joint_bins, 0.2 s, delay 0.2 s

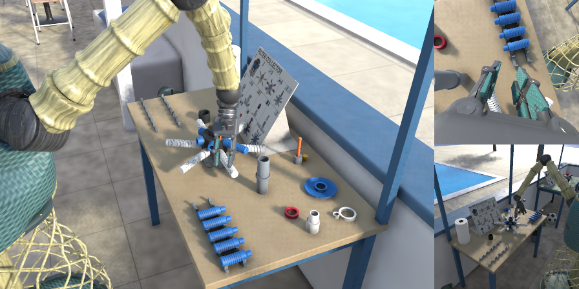R joints 147 36 -9 116 -52 -58 -2, 498 -520 947, -42 -16 -89, -35 94 0, 33. Torso joints 672. Base. Camera -445 -1096 1775, 69 44 -57, 53 -85 -2

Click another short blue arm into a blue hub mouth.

142 135 105 135 147 137 154 76 128 128 128 128
